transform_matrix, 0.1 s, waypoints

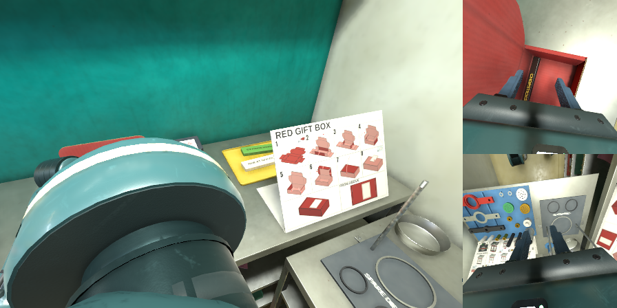R 399 -38 254, 9 0 -100, 0 100 0, 40. L 6 517 103, 44 28 -85, -6 -94 -33, 66. Base. Head 63 35. Camera 69 78 518, 37 73 -58, 89 -45 0
right matrix: -0.996 -0.002 0.091 0.399 -0.002 1.000 -0.002 -0.038 -0.091 -0.002 -0.996 0.254; gripper: 0.040
left matrix: 0.896 -0.059 0.441 0.006 -0.198 -0.941 0.276 0.517 0.398 -0.334 -0.854 0.103; gripper: 0.066
base: 0.000 0.000 0.000
head: 1.100 0.619

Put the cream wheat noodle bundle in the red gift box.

right matrix: -0.996 -0.002 0.091 0.399 -0.003 1.000 -0.002 -0.038 -0.091 -0.003 -0.996 0.254
left matrix: 0.788 0.032 0.615 0.100 -0.048 -0.993 0.112 0.497 0.614 -0.118 -0.780 0.118; gripper: 0.072
base: 0.001 0.000 0.000
head: 1.089 0.619
